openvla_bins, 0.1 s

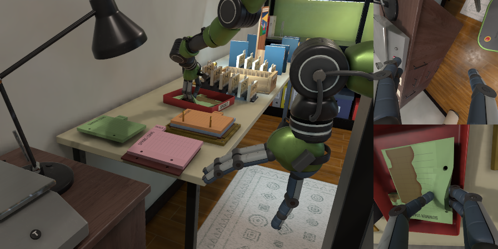R 27 -121 1423, 5 87 49, -58 42 -70, 12, tips 0 -12 141, 12 17 147, -12 18 147. L 98 121 538, -61 70 36, 79 59 18, 126, tips 0 75 145, 12 -74 147, -12 -74 147. Base. Camera 1286, 3 -92 -39

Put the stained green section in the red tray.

128 129 128 126 127 130 84 128 118 130 128 136 128 128 135 128 128 128 128 128 128 128 255 128 128 128 128 128 128 128 128 128 128 128 128
